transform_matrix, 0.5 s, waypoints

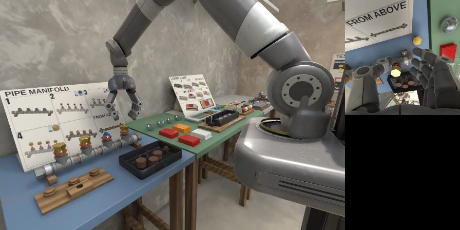R 665 -64 986, -1 0 -100, -54 -84 0, 47, tips 0 -36 176, 30 33 178, 0 34 178, -30 33 178. Base. Camera 119 510 1199, 45 -85 -27, -88 -47 -1
matrix: 0.842 -0.539 -0.005 0.665 -0.539 -0.842 0.003 -0.064 -0.006 0.000 -1.000 0.986; gripper: 0.047; thumb: 0.000 -0.036 0.176; index: 0.030 0.033 0.178; middle: 0.000 0.034 0.178; ring: -0.030 0.033 0.178
base: 0.000 0.000 0.000

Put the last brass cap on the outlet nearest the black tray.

matrix: 0.913 -0.408 -0.005 0.665 -0.408 -0.913 -0.002 -0.130 -0.004 0.004 -1.000 0.924; gripper: 0.046; thumb: 0.000 -0.036 0.175
